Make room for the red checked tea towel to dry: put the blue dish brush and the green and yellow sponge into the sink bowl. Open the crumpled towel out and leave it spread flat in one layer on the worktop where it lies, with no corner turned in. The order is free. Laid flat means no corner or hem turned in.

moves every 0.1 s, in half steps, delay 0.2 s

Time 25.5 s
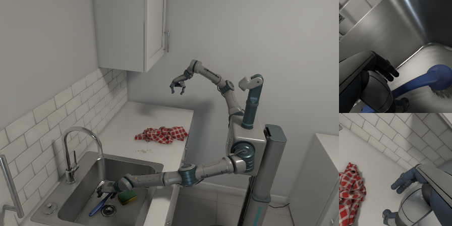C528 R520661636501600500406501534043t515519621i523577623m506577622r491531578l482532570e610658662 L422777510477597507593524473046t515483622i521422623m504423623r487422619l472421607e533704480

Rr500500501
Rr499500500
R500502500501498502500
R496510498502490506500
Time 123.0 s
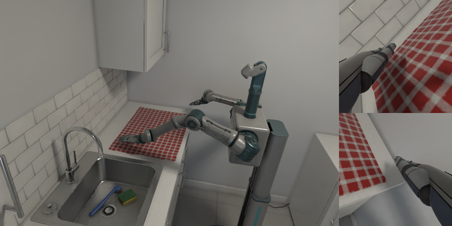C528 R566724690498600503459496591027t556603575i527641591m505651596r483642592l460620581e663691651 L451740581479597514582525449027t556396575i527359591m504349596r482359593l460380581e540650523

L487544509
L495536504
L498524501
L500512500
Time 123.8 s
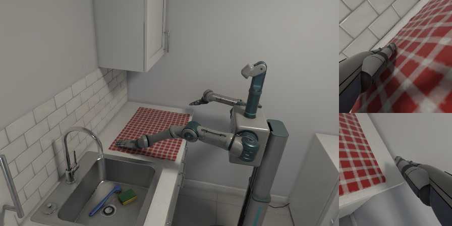C528 R567724690498600503459496591027t556603575i527641591m505651596r483642592l460620581e663691651 L445753584478597513583526451028t556396575i527359591m504348594r482357591l460380581e538669525

L494506499m500503504r500502503
Lm500505505r500502503
Lr500503503
Lm500506506
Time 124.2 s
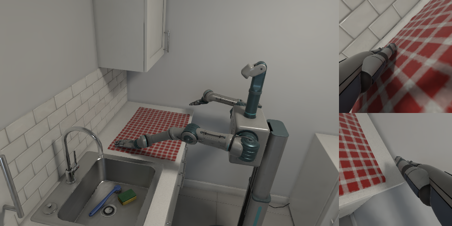C528 R566724690498600503459496591027t556603575i527641591m505651596r483642592l460620581e663691651 L443753585477596514583526451028t556396575i527359591m505348594r483357591l460380581e537673524

hold
L503498498m499505506r499502503
L505476496m499506507r499502503
L505450494
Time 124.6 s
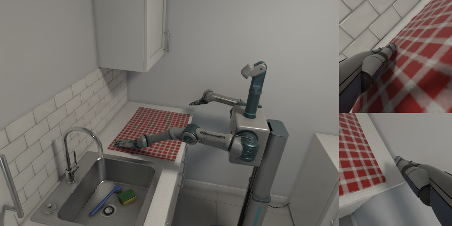C528 R566724690498600503459496591027t556603575i527641591m505651596r483642592l460620581e663691651 L443753585477596514583527451027t556396575i527359591m505350595r483359592l460380581e537673524

L509424488m500500501r500499499
L521418475499504498500m500497497
L539432452499508498500m500496496r500499498
L550452433500512497500m500497497r500499499
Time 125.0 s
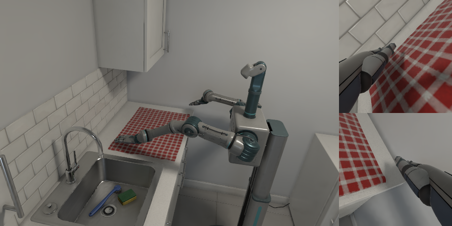C528 R566724690498600503459496591027t556603575i527641591m505651596r483642592l460620581e663691651 L444741583478597513583525451025t556396575i527359591m504354601r482359594l460380581e537661523

L557464426499514496500
L559470425498514497500
L561472425498514497500
L561472425499514496500r500500499
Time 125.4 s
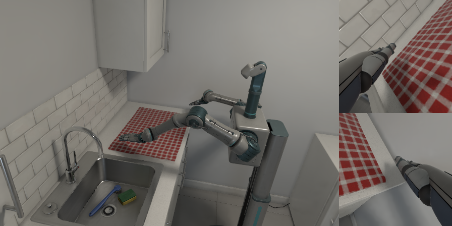C528 R566724690498600503459496591027t556603575i527641591m505651596r483642592l460620581e663691651 L455730568480597514579524444027t556396575i527359591m504350597r482358592l460380581e540640510

L560470423499514496500
L559472422498514497500
L559474425498514497500
L558474427498514497500
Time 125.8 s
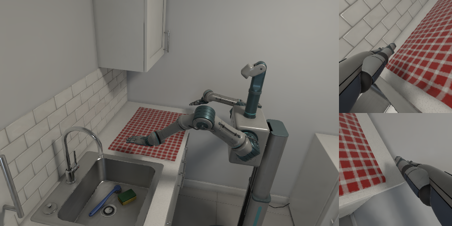C528 R566724690498600503459496591027t556603575i527641591m505651596r483642592l460620581e663691650 L469724552483597515573523436027t556396575i527359591m504350597r482358592l460380581e544628489

L557472429498514497500
L551476435499512498500
L541482448500510497500
L525490467
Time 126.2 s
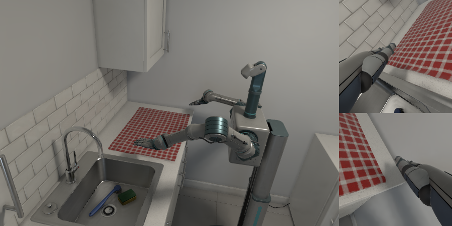C528 R566724690498600503459496591027t556603575i527641591m505651596r483642592l460620581e663691651 L481717536486598515567521429027t556396575i527359591m504350597r482358592l460380581e554627464

L509496486499502498500
hold
hold
hold
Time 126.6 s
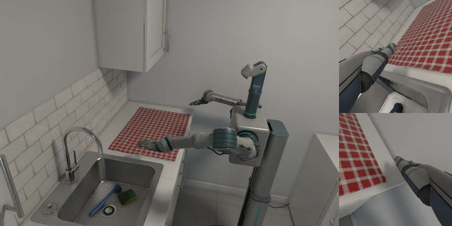C528 R566724690498600503459496591027t556603575i527641591m505651596r483642592l460620581e663691651 L486715530487598516564521426027t556396575i527359591m504350597r482358592l460380581e560631451

hold
hold
hold
hold
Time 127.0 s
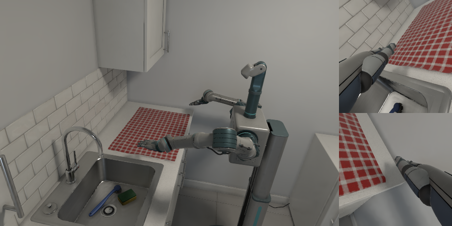C528 R566724690498600503459496591027t556603575i527641591m505651596r483642592l460620581e663691651 L486715530487598516564520426027t556396575i527359591m504350597r482358592l460380581e560631451

hold
hold
hold
hold
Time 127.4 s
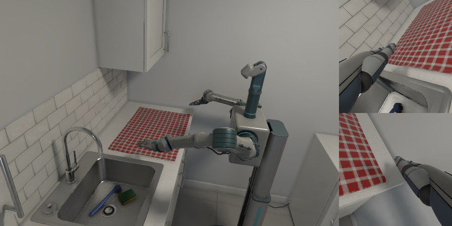C528 R566724690498600503459496591027t556603575i527641591m505651596r483642592l460620581e663691651 L486715530487598516564520426027t556396575i527359591m504350597r482358592l460380581e560631451

hold
hold
hold
hold
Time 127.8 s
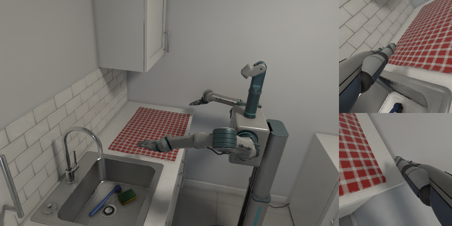C528 R566724690498600503459496591027t556603575i527641591m505651596r483642592l460620581e663691651 L486715530487598516564520426027t556396575i527359591m504350597r482358592l460380581e560631451

done
